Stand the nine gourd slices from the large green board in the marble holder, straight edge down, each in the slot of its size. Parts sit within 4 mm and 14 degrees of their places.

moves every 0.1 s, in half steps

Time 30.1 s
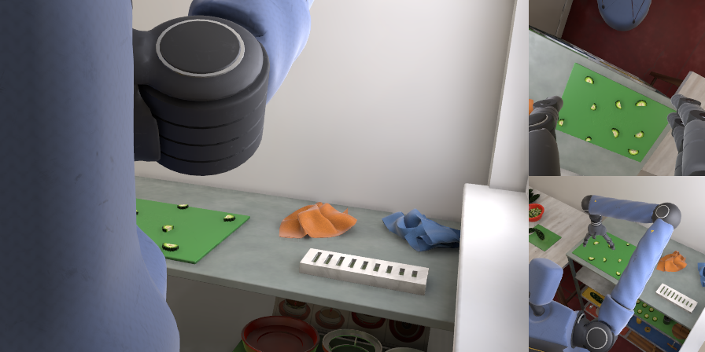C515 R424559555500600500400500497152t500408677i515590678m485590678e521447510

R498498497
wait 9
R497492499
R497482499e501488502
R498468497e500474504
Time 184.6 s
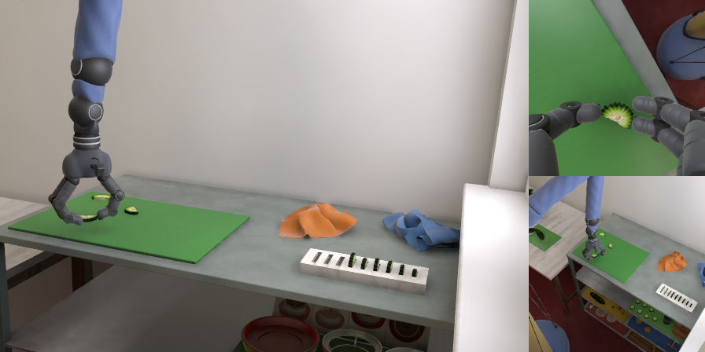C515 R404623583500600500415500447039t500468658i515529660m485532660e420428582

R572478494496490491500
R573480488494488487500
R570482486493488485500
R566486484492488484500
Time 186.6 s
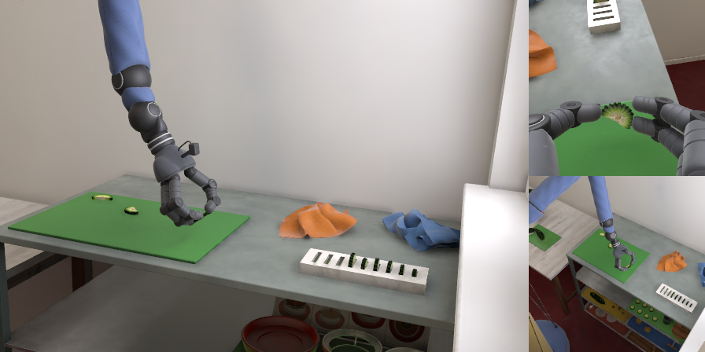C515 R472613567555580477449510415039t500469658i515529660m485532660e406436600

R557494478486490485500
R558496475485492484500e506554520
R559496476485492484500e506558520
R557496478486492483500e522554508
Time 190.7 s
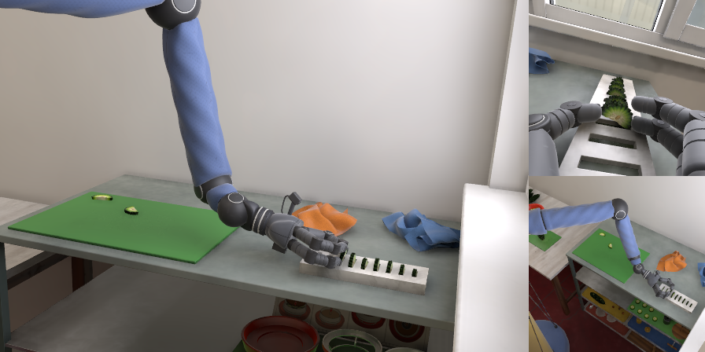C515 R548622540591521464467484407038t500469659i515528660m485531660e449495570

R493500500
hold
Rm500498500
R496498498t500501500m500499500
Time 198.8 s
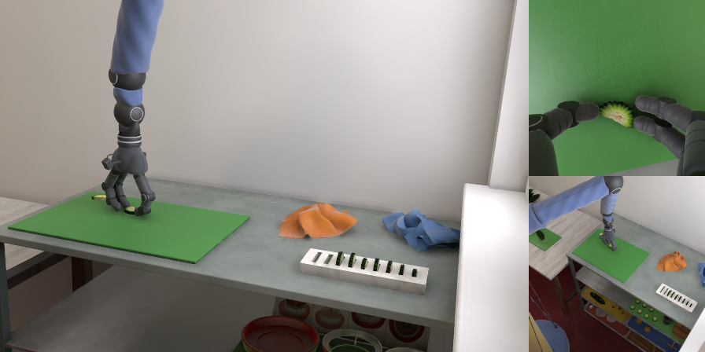C515 R419630620500600501424499564047t500465661i515534662m485534662e444450566

hold
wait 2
Rt500502499m500498499
hold
hold
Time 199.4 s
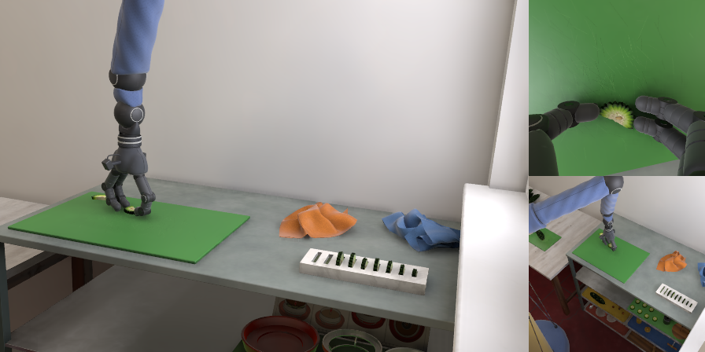C515 R419631620500600501423499564046t500465659i515533661m485534661e444451566

Ri500499500
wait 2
R501498494t500502499i500499499m500498499
R501494494t500504499i500497499m500496499
R501490497t500503499
R499484498
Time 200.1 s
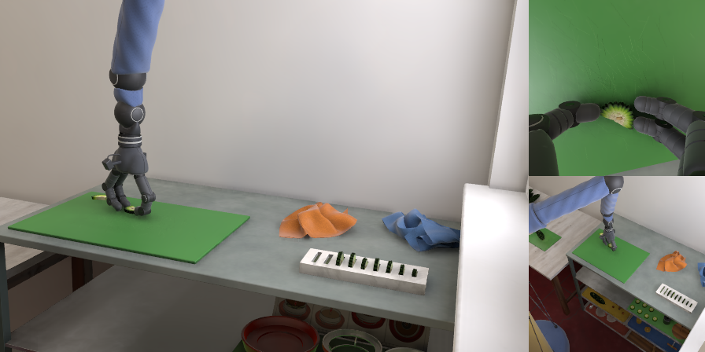C515 R419630620500600501424500564043t500467659i515531660m485534660e444450566

R498480497
R500484496t500503499i500499499m500496499
hold
R499496498
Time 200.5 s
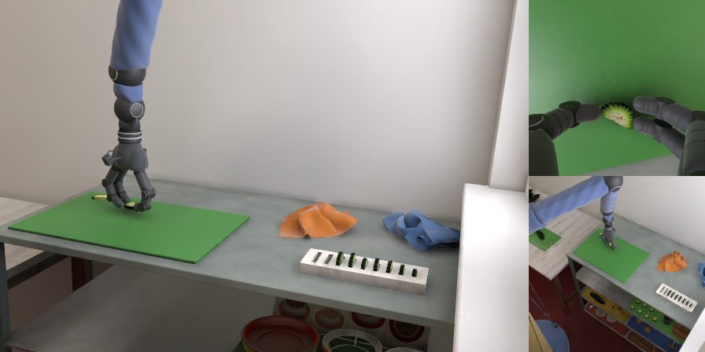C515 R420628620500600501424500564042t500467659i515530659m485534660e443448566

hold
hold
hold
R495490482
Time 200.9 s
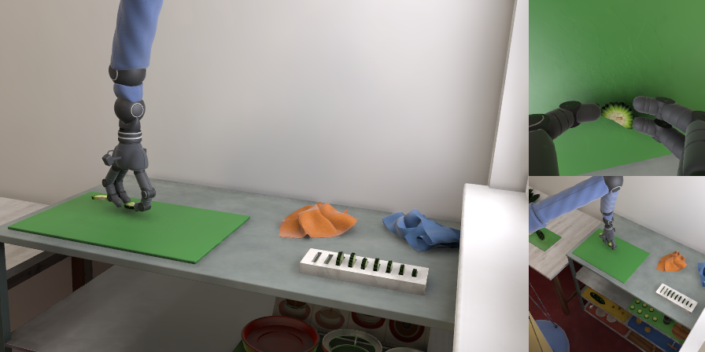C515 R420628620500600500424500564042t500468659i515530659m485533660e443448566

R496484467
R505476452500496500500
R515472443500490500500e487456491
R530472436498484497500
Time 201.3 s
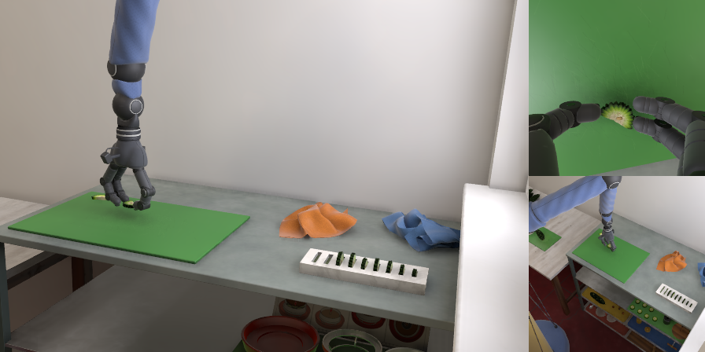C515 R421624611500600500421500562041t500468659i515530659m485533660e441440563

R539476439496478493500
R544480446493472490500
R543484453492472488500
R544486457492472488500
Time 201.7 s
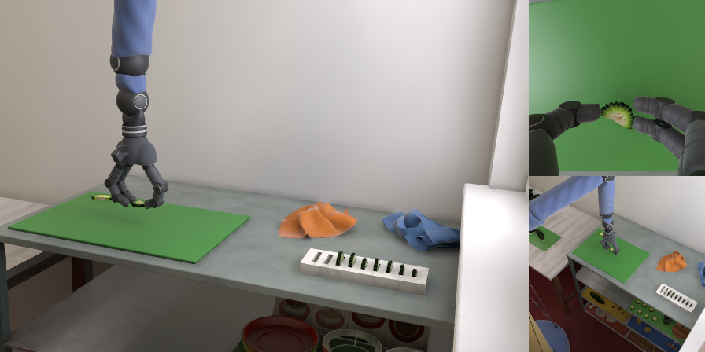C515 R430620600507600497412508546041t500468659i515530659m485533660e438431563

R543486460492470488500
R542486461491470487500
R543488463490472485500
R544490465489472486500
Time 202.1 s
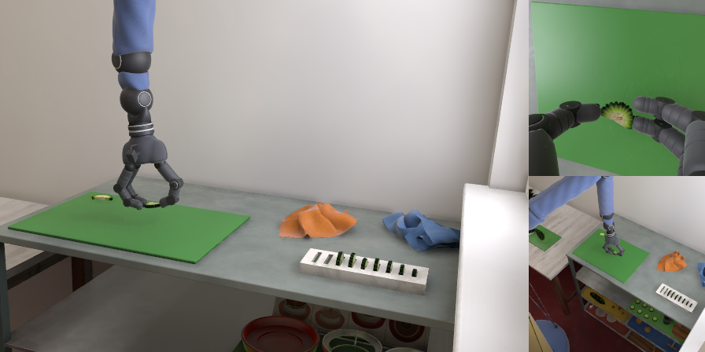C515 R439618593517598494405518526041t500468658i515530659m485533660e434428565

R545490466487472487500e481502526
R543490467487472487500
R543490467486472485500
R543490470486474485500
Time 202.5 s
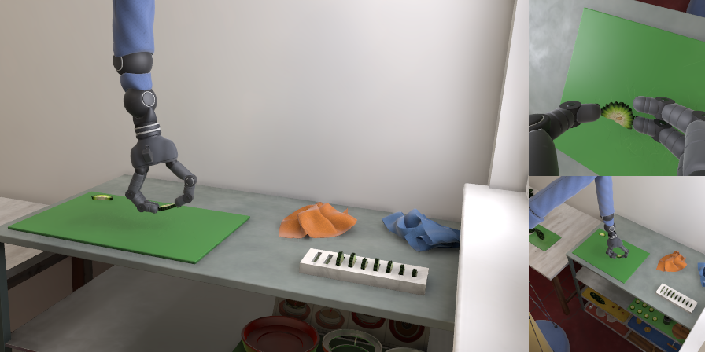C515 R449616586528595489404528503041t500468658i515530659m485533660e430426569

R544492469484474486500
R543492470482474488500
R544492469482474488500
R543494470482474488500
